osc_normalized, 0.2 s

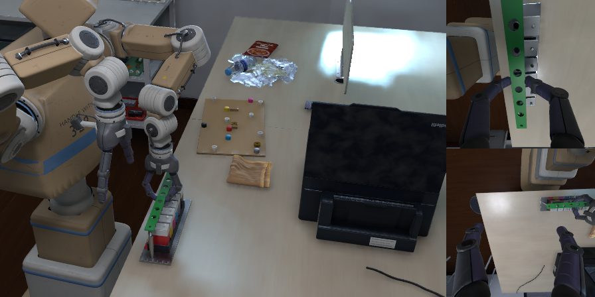R 281 -248 385, 0 0 -100, 0 100 0, 126, tips 0 -74 146, 0 74 147. L 280 23 125, -1 0 -100, 100 9 -1, 20, tips 0 14 145, 0 -22 146. Base. Camera 728 -1136 1094, -19 82 -55, 97 25 2

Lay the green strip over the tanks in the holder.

[0.000, 0.000, 0.000, 0.000, 0.000, 0.000, -1.00, 0.000, 0.000, 0.000, 0.000, 0.000, 0.000, 0.004, 0.002, -0.041, 0.000, 0.000, 0.000, 0.92, 0.000, 0.000, 0.000, 0.000, 0.000, 0.000, 0.000, 0.000, 0.000]
